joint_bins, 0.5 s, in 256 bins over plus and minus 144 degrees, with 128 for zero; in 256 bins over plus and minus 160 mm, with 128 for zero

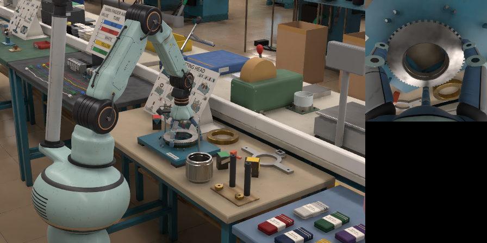R joints -13 25 114 -2 32 -10, 418 104 50, 1 2 -100, 92 40 1, 142, tips 0 -80 146, 68 39 147, -68 38 147. Torso joints 260. Base. Camera -891 -1615 937, 57 74 -35, 79 -61 0

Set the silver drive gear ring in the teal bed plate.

128 128 128 128 128 128 255 128 107 122 153 144 120 103 144 120 128 128 128 128
